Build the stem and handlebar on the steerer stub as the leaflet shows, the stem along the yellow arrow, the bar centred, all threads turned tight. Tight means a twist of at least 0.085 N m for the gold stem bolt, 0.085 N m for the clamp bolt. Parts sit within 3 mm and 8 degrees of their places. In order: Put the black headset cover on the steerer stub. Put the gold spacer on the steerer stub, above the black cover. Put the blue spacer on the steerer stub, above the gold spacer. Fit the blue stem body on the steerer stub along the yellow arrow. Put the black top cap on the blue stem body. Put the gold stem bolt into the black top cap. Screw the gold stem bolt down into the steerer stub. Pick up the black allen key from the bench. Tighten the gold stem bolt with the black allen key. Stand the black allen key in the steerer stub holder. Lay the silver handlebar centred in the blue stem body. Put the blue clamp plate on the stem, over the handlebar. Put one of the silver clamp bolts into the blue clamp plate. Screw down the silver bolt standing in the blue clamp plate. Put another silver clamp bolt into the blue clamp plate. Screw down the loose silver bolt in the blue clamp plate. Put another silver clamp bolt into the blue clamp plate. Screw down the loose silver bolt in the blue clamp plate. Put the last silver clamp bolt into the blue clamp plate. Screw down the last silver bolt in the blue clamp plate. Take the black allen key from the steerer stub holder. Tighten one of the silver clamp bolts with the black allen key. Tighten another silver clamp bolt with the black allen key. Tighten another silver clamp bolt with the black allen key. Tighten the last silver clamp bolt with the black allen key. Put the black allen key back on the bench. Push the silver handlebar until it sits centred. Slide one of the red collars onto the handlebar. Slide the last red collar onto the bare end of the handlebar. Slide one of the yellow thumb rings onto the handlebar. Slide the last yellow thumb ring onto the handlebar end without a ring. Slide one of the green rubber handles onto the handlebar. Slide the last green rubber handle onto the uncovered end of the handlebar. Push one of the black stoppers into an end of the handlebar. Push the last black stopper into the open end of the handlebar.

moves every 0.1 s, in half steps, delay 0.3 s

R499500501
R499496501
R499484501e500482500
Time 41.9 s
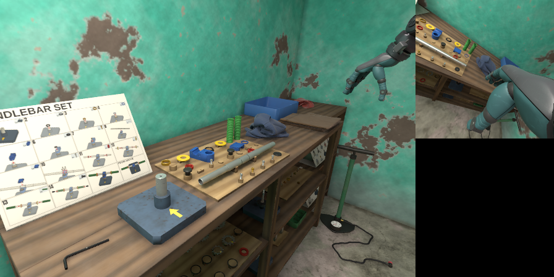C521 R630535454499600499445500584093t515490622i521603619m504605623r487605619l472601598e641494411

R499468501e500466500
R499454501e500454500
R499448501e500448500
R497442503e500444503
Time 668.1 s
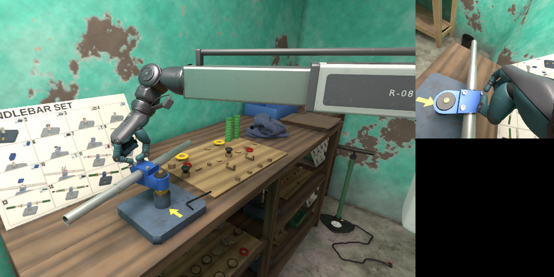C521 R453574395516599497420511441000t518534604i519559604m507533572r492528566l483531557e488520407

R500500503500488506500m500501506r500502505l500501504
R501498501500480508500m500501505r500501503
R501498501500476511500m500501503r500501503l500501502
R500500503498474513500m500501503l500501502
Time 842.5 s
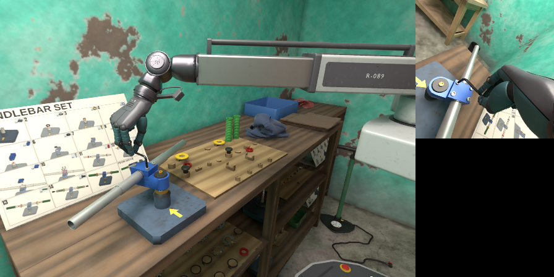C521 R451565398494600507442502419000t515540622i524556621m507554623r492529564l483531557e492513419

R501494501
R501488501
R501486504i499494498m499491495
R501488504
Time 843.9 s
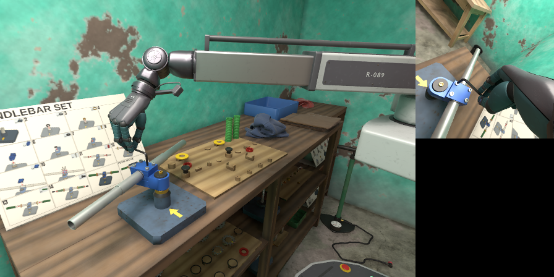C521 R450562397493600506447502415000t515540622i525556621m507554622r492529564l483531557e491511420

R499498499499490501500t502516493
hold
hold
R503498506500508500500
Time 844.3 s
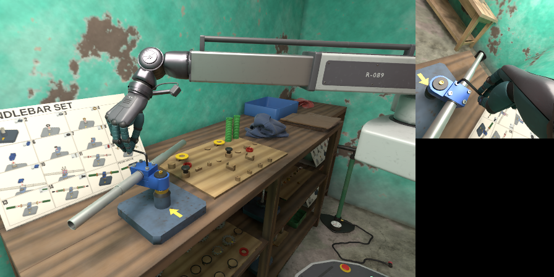C521 R450563396491599505457501410000t515540622i525556621m507554622r492529564l483531557e488511420

R505500509500518500500
R507500510501520501500
R507498510501518501500
R504498507500512500500
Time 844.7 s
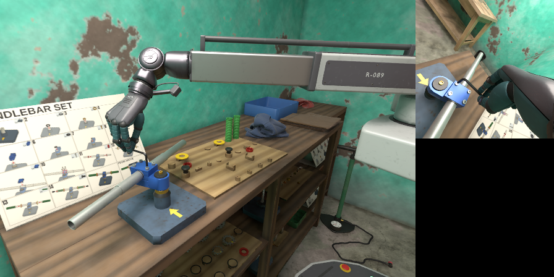C521 R450563396491599505453501412000t516540622i525556621m507554622r492529564l483531557e489511420

hold
hold
hold
R500500503501494501500
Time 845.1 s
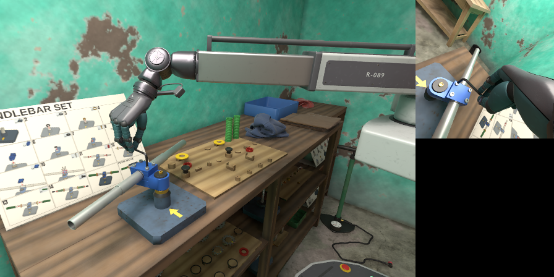C521 R451563398492599507444501417000t516540622i525556621m507554622r492529564l483531557e493511419

R499502501501488501500
R499502501
hold
R500502503
hold
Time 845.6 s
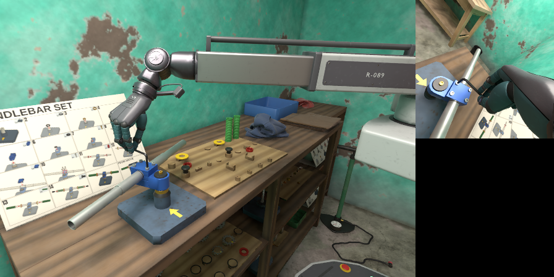C521 R451563397491599507448501415000t516540622i525556621m507554622r492529564l483531557e492512420

hold
R500500503
R499502501
hold
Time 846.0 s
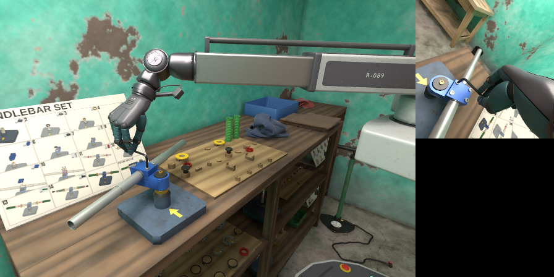C521 R450564397491599507448501414000t516540622i525556621m507554622r492529564l483531557e492512420

R501500501
hold
R500502503
hold
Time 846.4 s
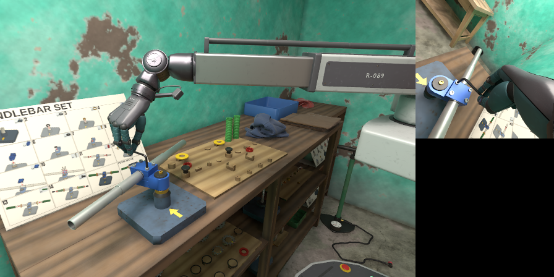C521 R450564397491599507448501415000t516540622i525556621m507554622r492529564l483531557e491513419

R501502504
R503500503500498500500
R500500500500492500500
R496500498499486501500
R497500500499490501500
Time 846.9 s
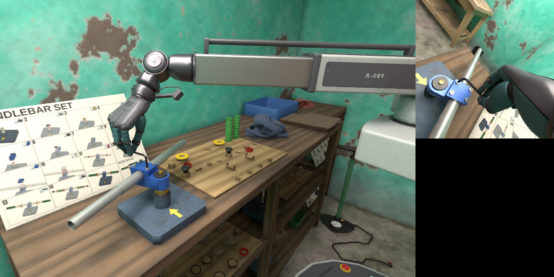C521 R450565397491599507448501414000t516540622i525556621m507554622r492529564l483531557e491513420

R500498500499496499500
R499498499500496500500
R497500497500494500500
R499500499
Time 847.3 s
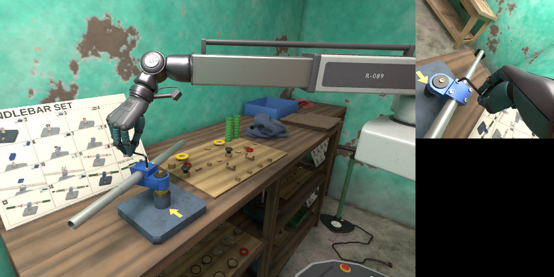C521 R450565397490599506454501411000t516540622i525556621m507554622r492529564l483531557e489513420

hold
R505500506500508500500
R507500510500516500500
R505500509500512500500
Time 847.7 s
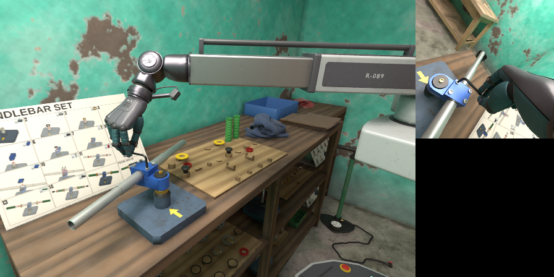C521 R449565396490599506457501410000t516540622i525556621m507554622r492529564l483531557e488513420

R504500504
hold
hold
R501498501500496500500
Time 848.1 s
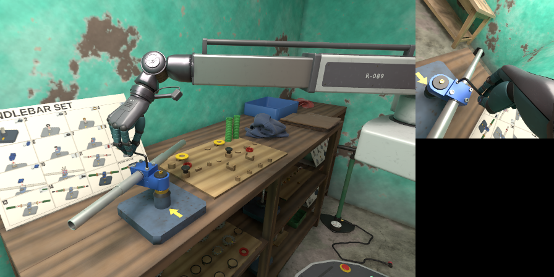C521 R450565397491599506450501413000t516540622i525556621m507554622r492529564l483531557e491513420

R500496503500494500500
hold
hold
R501500504500504500500
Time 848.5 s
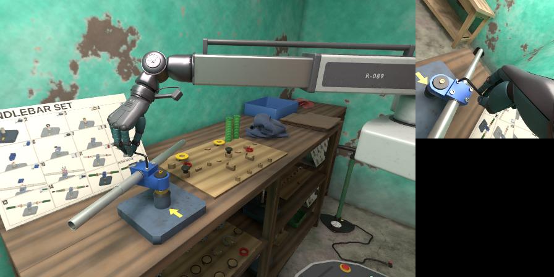C521 R450565397491599506452501412000t516540622i525556621m507554622r492529564l483531557e490513420

R500500506500508500500
R500498506499508501500
hold
R501498504500506500500
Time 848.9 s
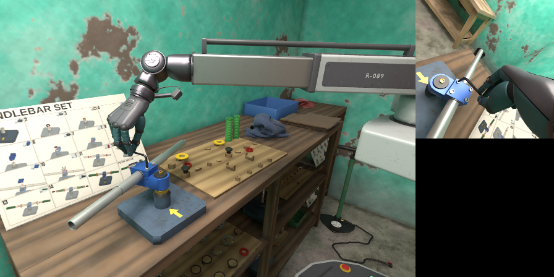C521 R450565397491599507451501413000t516540622i525556621m507554622r492529564l483531557e491513420

R503500503500512500500
hold
hold
R500498500500494500500
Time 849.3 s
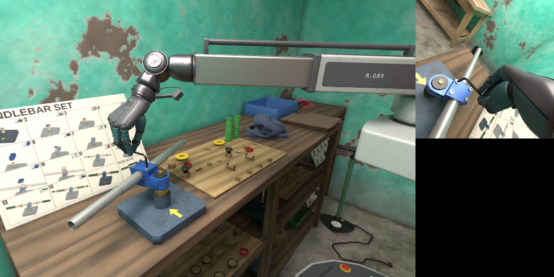C521 R450565398491599507447501415000t516540622i525556621m507554622r492529564l483531557e491513420

R500498497500488500500
R500500497
R501500499500496500500
R503500500500492500500
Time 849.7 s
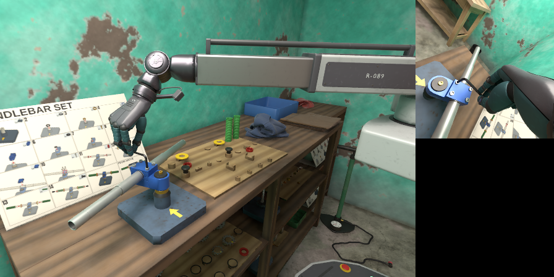C521 R450565397491599507446501416000t516540622i525556621m507554622r492529564l483531557e492513419

R503500500500488500500
hold
R501500501500496500500
R501500501500494500500
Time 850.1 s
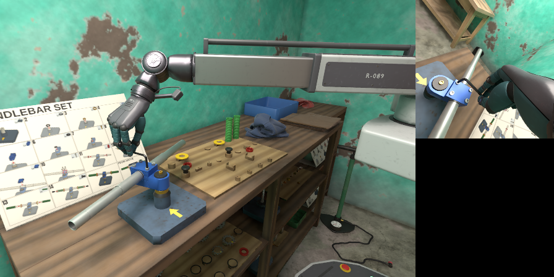C521 R450565397490599507452501412000t515540622i525556621m507554622r492529564l483531557e490513420

R500500503499492499500
hold
R501500501500500500500
R504500504500510500500
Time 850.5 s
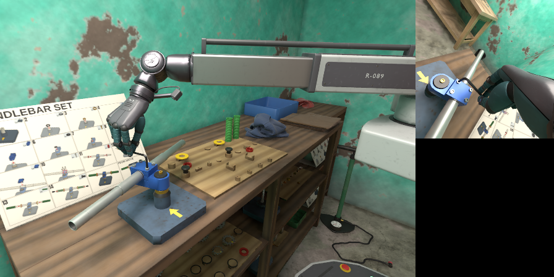C521 R450565396490599506456501410000t515540622i525556621m507554622r492529564l483531557e489513420

R504500507500518500500
R504500510500522500500
R504500510500522500500
R504500507500514500500
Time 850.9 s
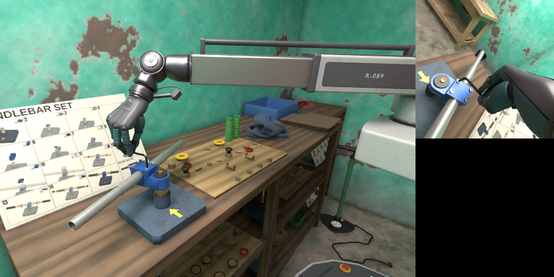C521 R450565397491599506453501412000t516540622i525556621m507554622r492529564l483531557e490513420

hold
R497498500501492501500
R497498497501484501500t503517493m498491496
R499500499499488501500
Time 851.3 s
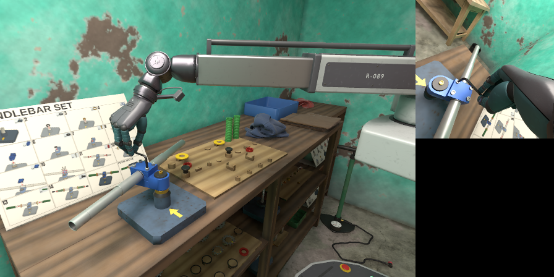C521 R451565398492599507442501419000t516540622i525556621m507554622r492529564l483531557e493514419

hold
hold
R500498503
hold
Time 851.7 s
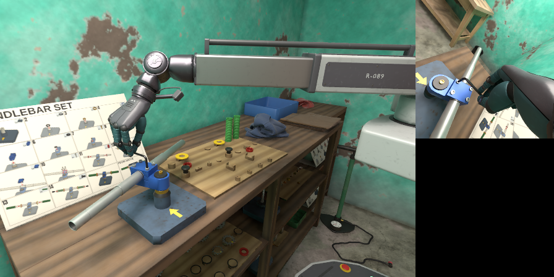C521 R450565397491599507448501414000t516540622i525556621m506554622r492529564l483531557e492514420

hold
R500494503t501516493i498493498m500492496
R501490501
R501486501
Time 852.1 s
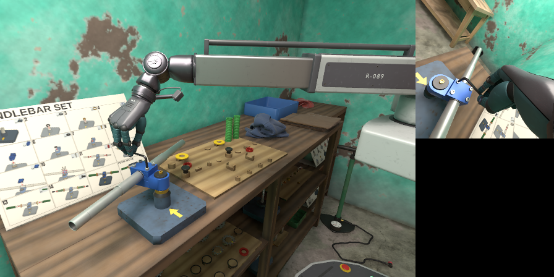C521 R450565397491599506449501414000t516540622i525556621m506554623r492529564l483531557e491514420

R500486503
hold
hold
hold
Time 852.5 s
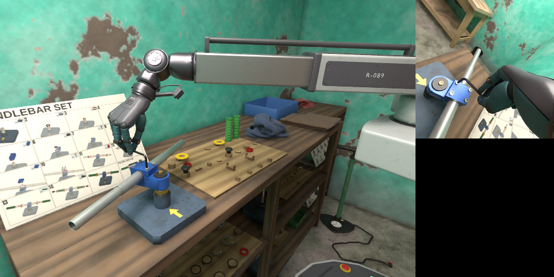C521 R450563397490599507449501414000t516540622i525556621m507554623r492529564l483531557e492512420

R505498506500508500500
R508498509500518500500
R510498510500520500500
R508500512499520501500
R508500512499520501500
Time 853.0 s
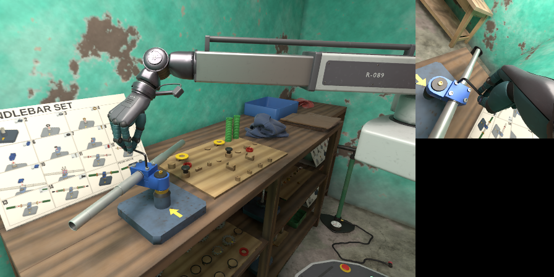C521 R451563398491599507445501417000t516540622i525556621m507554623r492529564l483531557e494511419

R510498510499520501500
R505498506501512501500
hold
R500498503500500500500
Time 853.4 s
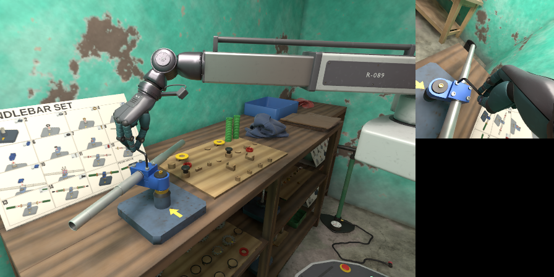C521 R452563399492599508432500426000t516540622i525556621m507554623r492529564l483531557e499512419

hold
R501500504
R501502504
R501504504
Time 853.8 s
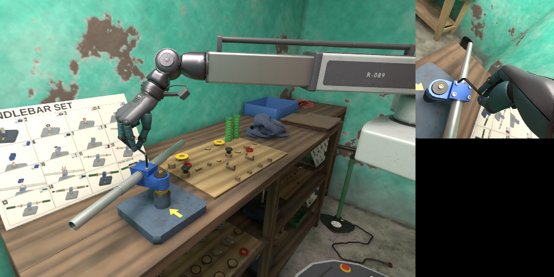C521 R453563400492599508430500429000t516540622i525556621m507554623r492529564l483531557e499512418

hold
hold
R500500503
R500502503
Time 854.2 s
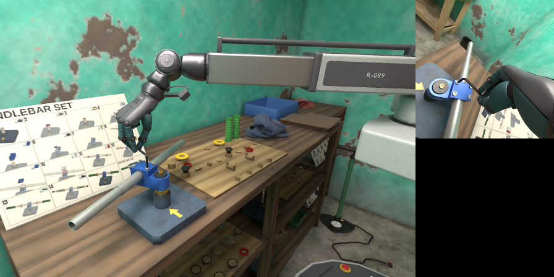C521 R453563400492599508430500429000t516540622i525556621m507554623r492529564l483531557e500512418

hold
R500500503
R499500501
R499502501
hold
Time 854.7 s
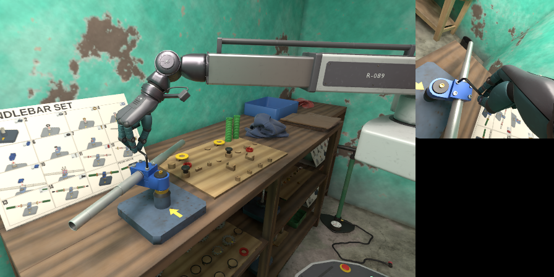C521 R453564400492599508430500429000t516540622i525556621m507554623r492529564l483531557e499513418

Rt500515494m498491496
R501500504
R501502504
hold
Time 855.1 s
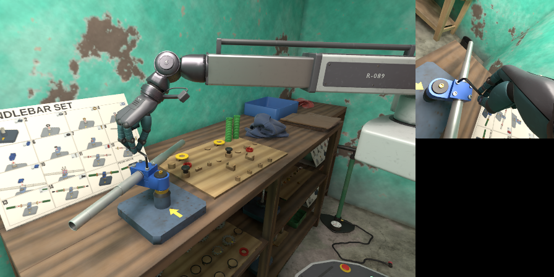C521 R453564400492599508430500429000t516540622i525556621m507554623r492529564l483531557e499513418

Rt501516493m501493496
R499500501500492500500
R496500501500486500500
R496500501500490500500
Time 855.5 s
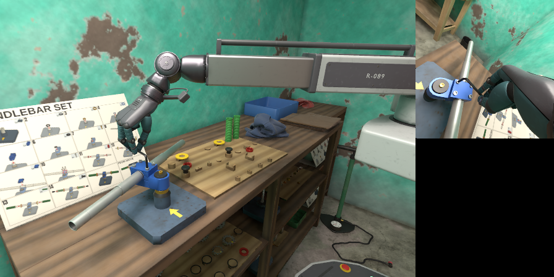C521 R453565400492599508430500429000t515540622i525556621m505554623r492529564l483531557e499513418

hold
R499500499500496500500m499491496
R497500497500494500500
hold
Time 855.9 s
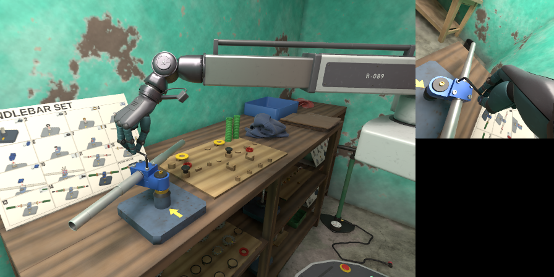C521 R452565400491599508435500424000t515540622i525556621m507554622r492529564l483531557e497514419

hold
R504500504500508500500
R508500509500516500500
hold
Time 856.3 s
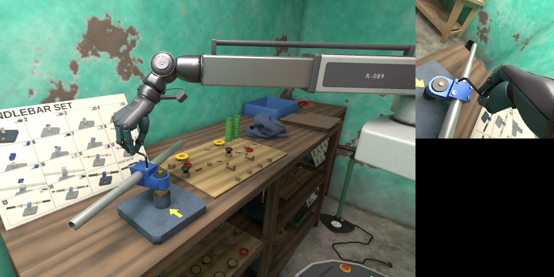C521 R451565399491599508437500422000t515540622i525556621m507554623r492529564l483531557e496514419

R504498504499504501500
hold
R501500501500500500500
hold
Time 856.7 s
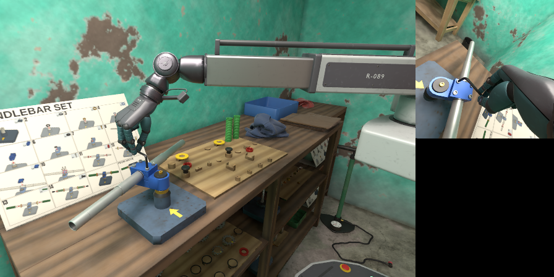C521 R452565400492599508432500427000t515540622i525556621m507554623r492529564l483531557e499514419

hold
R503498503500496500500
R501498504500494500500
R500498503
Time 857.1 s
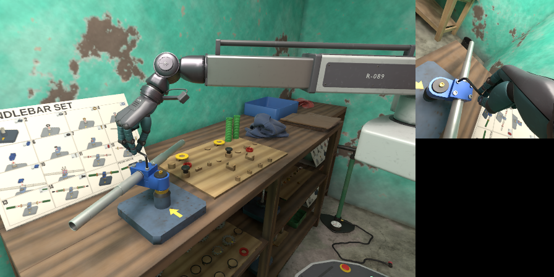C521 R452565400491599508431500427000t515540622i525556621m507554623r492529564l483531557e499514419

hold
R501498504500504500500
R501498507500510500500
hold
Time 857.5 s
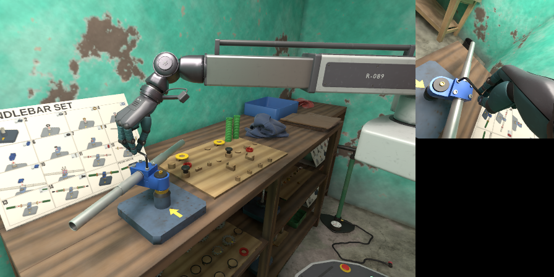C521 R452565400491599508433500426000t515540622i525556621m507554623r492529564l483531557e498514419

hold
R503500503500506500500
R503500503500512500500
R503498503500510500500
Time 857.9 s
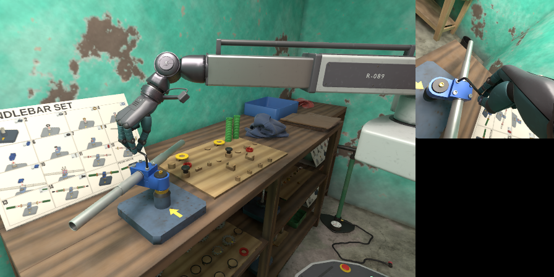C521 R453565400492599509430500429000t516540622i525556621m507554623r492529564l483531557e499513419

R501498501500502500500
R499500499500494500500
R497500497500488500500
hold
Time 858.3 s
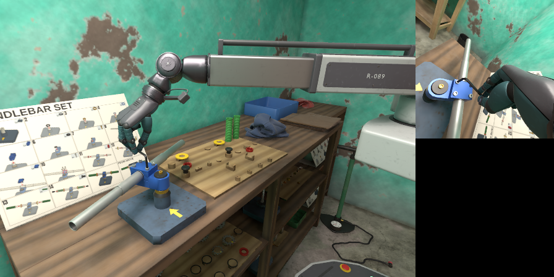C521 R453565400492599509426501433000t516540622i525556621m507554623r492529564l483531557e500513418

R500500500499496501500
R501500499499492501500
R503500500500488500500
Rt502516493m498491495
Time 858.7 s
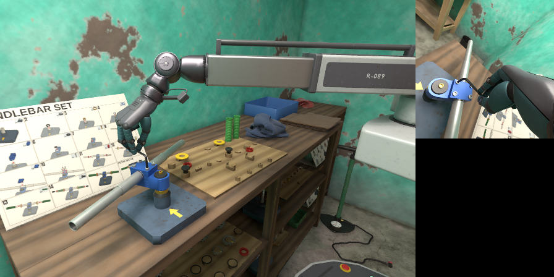C521 R452565400492599509430500429000t515540622i525556621m507554623r492529564l483531557e499514418

R500498503500496500500
R498498504500494500500
R498498504500492500500
hold
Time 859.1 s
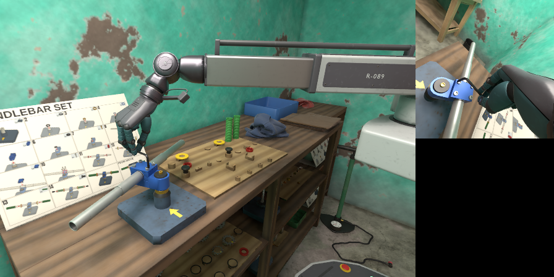C521 R453565399491599508434500425000t515540622i525556621m507554623r492529564l483531557e498514419

hold
R503500506499510499500
R505500509499520499500
R505500509500522500500
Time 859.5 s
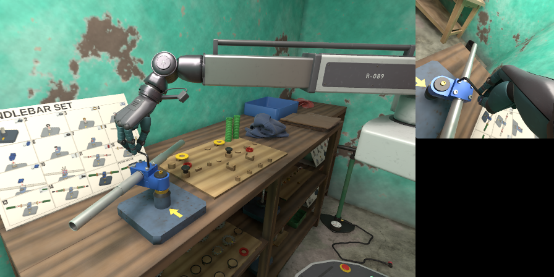C521 R452565399491599508437500422000t516540622i525556621m506554622r492529564l483531557e497514419

R504500507501522501500
R503500506501514501500
hold
R499500501500492500500
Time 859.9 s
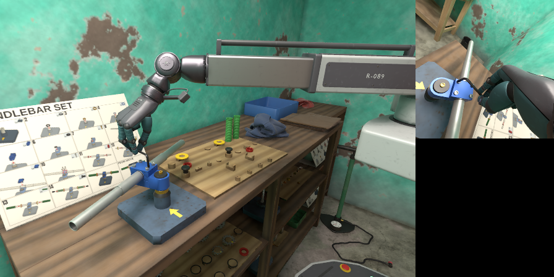C521 R453565400492599508429500430000t516540622i525556621m506554622r492529564l483531557e500514418

R496500498500484500500
R497500500500488500500
hold
hold
